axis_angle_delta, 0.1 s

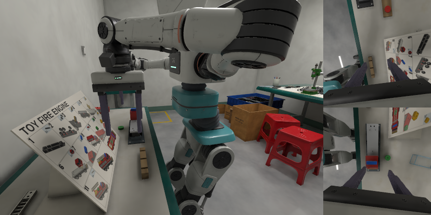R 377 -144 154, 1 2 -100, 99 -13 1, 83. L 380 331 202, 0 1 -100, 100 1 0, 77. Base. Camera 339 745 395, -16 -94 -30, -98 17 -1

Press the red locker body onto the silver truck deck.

right position: 3.3 -4.2 -0.3; rotation: 0.12 -0.01 -0.99 12.5
left position: 0.0 -0.1 0.0
